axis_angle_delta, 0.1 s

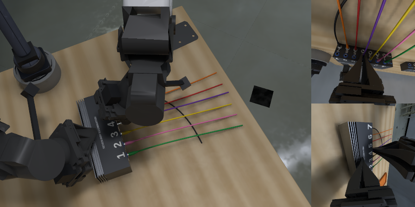R 224 58 58, 1 69 -72, -1 72 69, 0. L 230 133 43, -10 -55 -83, 99 -15 -1, 5. Camera 496 88 643, -41 17 -90, 47 88 -4

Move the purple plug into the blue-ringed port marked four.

right position: 0.0 0.0 0.0
left position: 0.0 -0.2 0.0; rotation: 0.73 -0.65 0.20 0.5; gripper: 0.0
